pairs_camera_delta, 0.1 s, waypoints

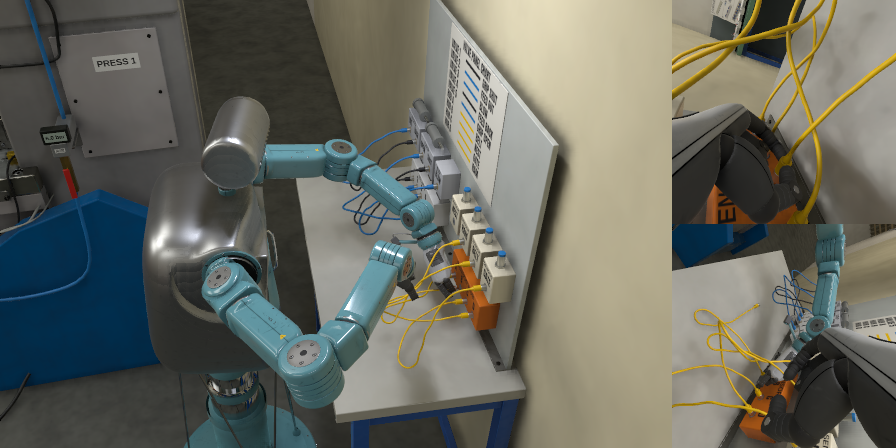R 170 141 1426, 48 65 58, -14 -60 79, 12, tips 17 28 106, 18 66 107, 6 43 74. L 297 177 1692, 45 67 59, -13 -60 79, 2, tips 17 -35 106, 19 -58 108, 6 -45 62. Base. Camera 1245, -2 -79 -61

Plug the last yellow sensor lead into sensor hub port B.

R: position x=-1 y=+0 z=+1 thumb thumb_x=+0 thumb_y=+0 thumb_z=+0 index index_x=+0 index_y=+0 index_z=+0 middle middle_x=-1 middle_y=+0 middle_z=+0 | L: position x=+8 y=-1 z=+1 rotation rx=+0.0 ry=+0.0 rz=-0.1 grip=-2 thumb thumb_x=+1 thumb_y=-9 thumb_z=-4 index index_x=+1 index_y=+9 index_z=-4 middle middle_x=+0 middle_y=+0 middle_z=+0 | base forward=+0 left=+0 turn_left=+0.0
